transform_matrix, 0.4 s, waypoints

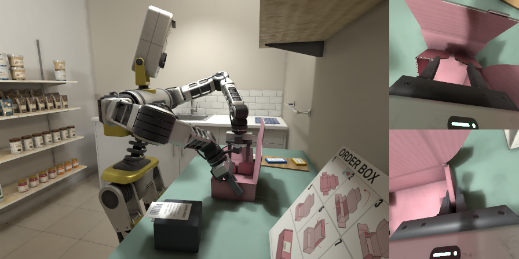R 467 -119 39, 58 4 -82, 6 -100 0, 9. L 436 107 79, 1 0 -100, 100 3 1, 65. Base. Camera 539 -848 405, -30 93 -20, 95 31 0
right matrix: 0.814 0.064 0.577 0.467 0.050 -0.998 0.039 -0.119 0.579 -0.003 -0.816 0.039; gripper: 0.009
left matrix: -0.033 0.999 0.008 0.436 0.999 0.033 -0.003 0.107 -0.003 0.008 -1.000 0.079; gripper: 0.065
base: 0.000 0.000 0.000

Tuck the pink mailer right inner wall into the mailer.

right matrix: 0.818 0.062 0.572 0.467 0.049 -0.998 0.037 -0.119 0.573 -0.002 -0.819 0.013; gripper: 0.006
left matrix: -0.040 0.999 -0.002 0.437 0.999 0.040 -0.005 0.107 -0.005 -0.002 -1.000 0.069; gripper: 0.066
